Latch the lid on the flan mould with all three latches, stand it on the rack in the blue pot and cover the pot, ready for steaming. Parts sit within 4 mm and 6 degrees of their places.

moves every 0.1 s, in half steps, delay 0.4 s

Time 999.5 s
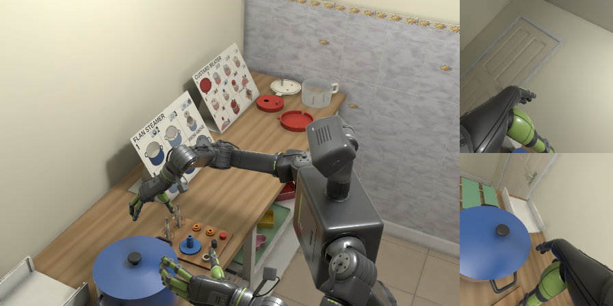C535 R444789570498600505402500478096t515488623i524606624m506607625r490540566l478539559e496779633 L481727461452500588585524546096t515512623i521394624m504394625r487393622l472396602e547807432

hold
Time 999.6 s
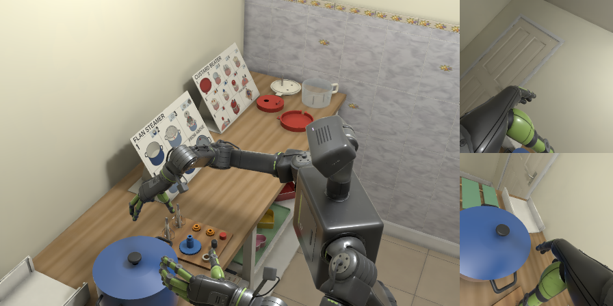C535 R444789570498600505402500478096t515488623i524606624m506607625r490540566l478539559e496779633 L481727461452500588585524546096t515512623i521394624m504394625r487393622l472396602e547807432

done
